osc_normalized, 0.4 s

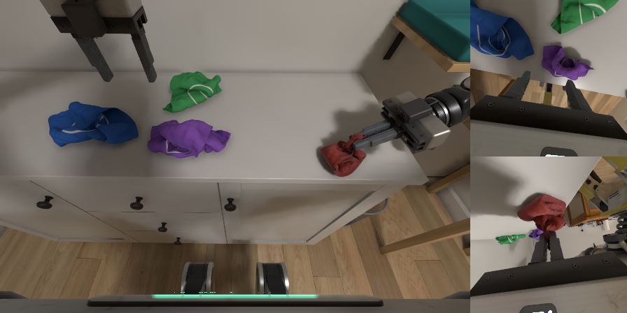R 376 -258 863, -12 87 -48, -99 -14 0, 8. L 434 190 982, 0 0 -100, -2 -100 0, 70. Base. Head 0 54. Camera 113 0 1176, 58 0 -81, 0 -100 0

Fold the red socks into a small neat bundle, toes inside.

[0.006, -0.027, -0.027, 0.093, 0.013, 0.020, 0.88, 0.000, 0.000, 0.000, 0.000, 0.000, 0.000, -0.27, 0.000, 0.000, 0.000, 0.000, 0.000]
